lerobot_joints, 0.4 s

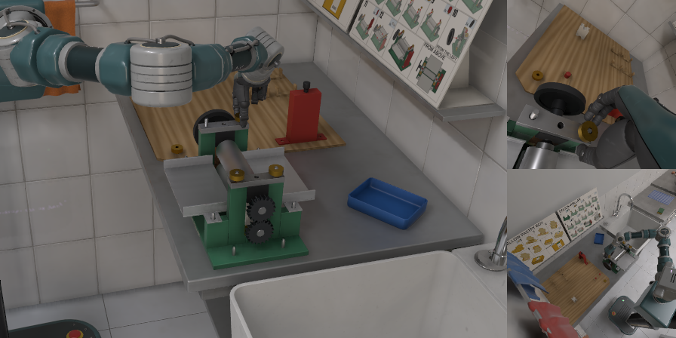R joints 110 58 -116 103 124 -51 -45, 505 -149 1028, -2 0 -100, 25 97 -1, 33, tips 14 22 124, 24 71 125, 7 70 125, -10 41 63, -22 40 56. Torso joints 722. Base. Camera -12 -1479 1739, 33 79 -51, 93 -35 6
{"j1.pos": 110.5, "j2.pos": 58.1, "j3.pos": -116.4, "j4.pos": 103.1, "j5.pos": 124.5, "j6.pos": -50.9, "j7.pos": -44.9, "grip.pos": 35, "thumb_x.pos": 14.2, "thumb_y.pos": 22.3, "thumb_z.pos": 124.3, "index_x.pos": 23.5, "index_y.pos": 70.7, "index_z.pos": 125.0, "middle_x.pos": 6.6, "middle_y.pos": 70.3, "middle_z.pos": 124.9, "ring_x.pos": -9.8, "ring_y.pos": 40.5, "ring_z.pos": 63.4, "little_x.pos": -21.8, "little_y.pos": 39.6, "little_z.pos": 55.9, "t1.pos": 721.8, "forward.pos": 0.0, "left.pos": 0.0, "turn_left.pos": 0.0}

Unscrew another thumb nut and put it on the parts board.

{"j1.pos": 122.6, "j2.pos": 59.5, "j3.pos": -129.6, "j4.pos": 116.5, "j5.pos": 92.7, "j6.pos": -37.2, "j7.pos": 12.8, "grip.pos": 34, "thumb_x.pos": 14.4, "thumb_y.pos": 22.3, "thumb_z.pos": 124.4, "index_x.pos": 23.5, "index_y.pos": 70.9, "index_z.pos": 125.0, "middle_x.pos": 6.6, "middle_y.pos": 70.0, "middle_z.pos": 124.9, "ring_x.pos": -9.9, "ring_y.pos": 40.2, "ring_z.pos": 65.3, "little_x.pos": -20.9, "little_y.pos": 39.5, "little_z.pos": 58.8, "t1.pos": 721.7, "forward.pos": -0.1, "left.pos": 0.0, "turn_left.pos": 0.0}
